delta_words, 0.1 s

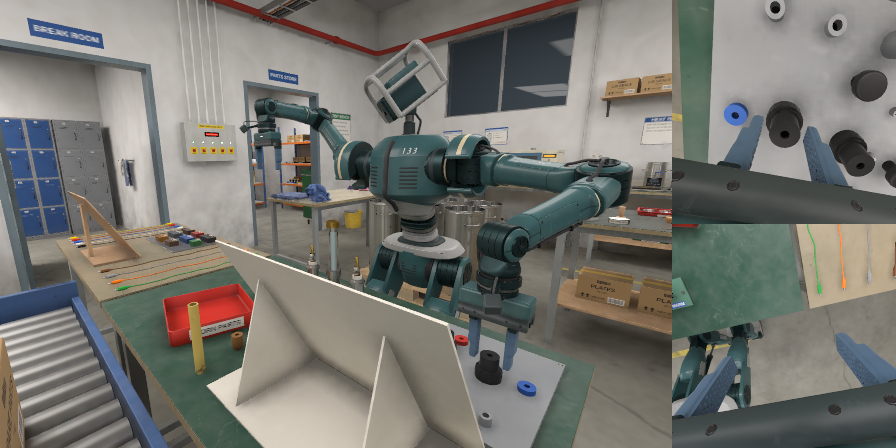R -250 32 1217, 0 100 0, -72 0 70, 110. L 269 349 513, -1 100 0, -72 -1 70, 46. Base. Camera 395, 0 20 98, 100 2 0

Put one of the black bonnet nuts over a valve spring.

R right 0 L down 4 away 1 B500500500
